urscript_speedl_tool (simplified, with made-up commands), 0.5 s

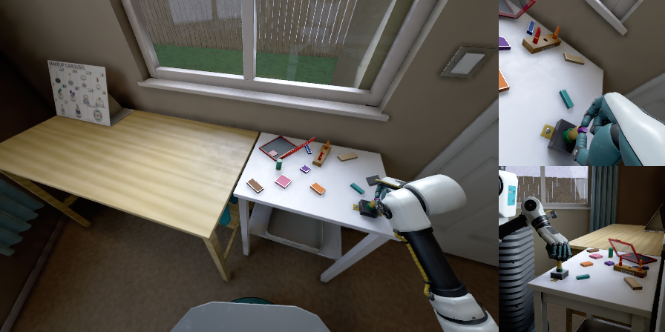R 415 505 315, 1 100 2, 43 -2 90, 2, tips 17 35 104, 19 60 105, 6 44 73, -10 40 65, -21 39 58. Base. Camera 565, -1 72 69, 100 1 0

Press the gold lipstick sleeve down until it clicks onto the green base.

speedl(in_tool([0.001, 0.002, 0.001, 0.01, 0.00, 0.00]), a=5)
rq_move(245)
set_thumb([0.000, 0.000, 0.000])
set_index([0.000, 0.000, 0.000])
set_middle([0.000, 0.000, 0.000])
set_ring([0.000, 0.000, 0.000])
set_little([0.000, 0.000, 0.000])
set_base([0.000, 0.000, 0.000])
